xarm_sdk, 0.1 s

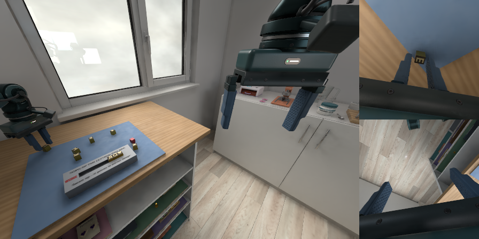R 327 -132 243, 0 0 -100, 0 100 0, 110. L 462 572 40, 0 1 -100, -100 3 0, 28. Base. Camera 120 5 358, 88 5 -48, 6 -100 0
right.set_servo_cartesian([326.6, -132.2, 243.3, 179.9, 0.0, 180.0])
right.set_gripper_position(850)
left.set_servo_cartesian([461.7, 571.9, 39.6, -179.8, 0.3, -92.0])
left.set_gripper_position(217)
base.move(0.0, 0.0, 0.0)

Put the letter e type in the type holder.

right.set_servo_cartesian([326.7, -132.2, 243.3, 179.9, 0.0, 180.0])
left.set_servo_cartesian([461.5, 572.1, 36.5, -179.8, 0.3, -91.9])
base.move(-0.1, 0.0, 0.0)
